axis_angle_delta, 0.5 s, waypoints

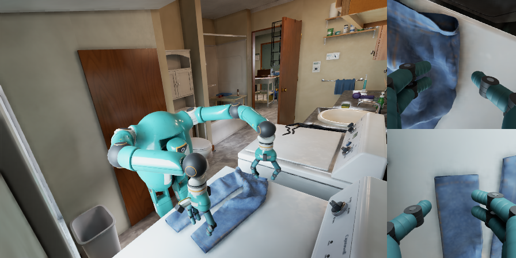R 599 -205 91, -1 0 -100, -100 3 1, 51, tips 0 -35 145, 12 33 147, -12 34 146. L 592 191 78, -2 1 -100, 91 42 -1, 52, tips 0 35 145, 12 -34 147, -12 -34 146. Base. Camera 972 -467 598, -76 56 -34, 62 78 -11

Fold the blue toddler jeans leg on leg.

right position: 1.0 0.4 -6.8; gripper: 5.2; thumb: 0.0 -0.1 0.0; index: 0.0 0.0 0.0; middle: 0.0 0.0 0.0
left position: 0.1 -0.2 -5.9; gripper: 5.0; thumb: 0.0 0.0 0.0; index: 0.0 -0.1 0.0; middle: 0.0 0.0 0.0
